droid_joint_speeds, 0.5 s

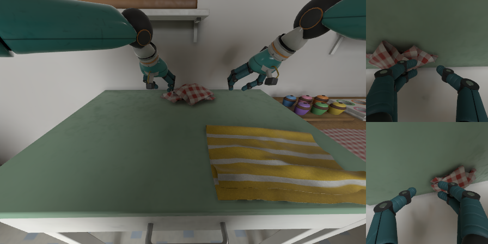R joints 61 50 -49 78 67 -54 -59, 652 -212 902, 53 29 -80, -16 96 24, 43, tips 0 -31 146, 12 30 147, -12 30 146. L joints 71 29 -58 66 41 -60 -44, 688 85 888, 62 -8 -78, 14 99 1, 39, tips 0 28 145, 12 -28 146, -12 -27 147. Torso joints 487. Base. Head 0 36. Camera 196 0 1061, 81 0 -58, 0 -100 0

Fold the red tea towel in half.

[-0.16, 0.28, 0.21, 0.18, 0.50, -0.06, -0.31, 0.66, 0.000, 0.000, 0.000, 0.000, 0.000, 0.000, 0.000, 0.000, 0.000, 0.03, -0.13, -0.03, -0.29, 0.13, 0.43, -0.47, 0.81, 0.000, -0.010, -0.002, 0.000, 0.009, -0.001, 0.000, 0.006, 0.000, 0.000, 0.000, 0.000, 0.000, 0.00, 0.00]
